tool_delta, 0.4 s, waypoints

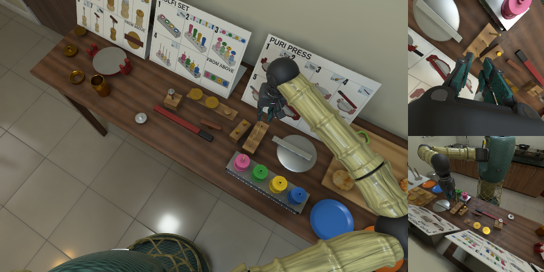R 204 850 433, -1 100 -1, -99 -1 10, 24. Base. Camera 1043, -1 93 38, 100 1 0

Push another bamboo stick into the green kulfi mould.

R497499553501499500500 B500500500
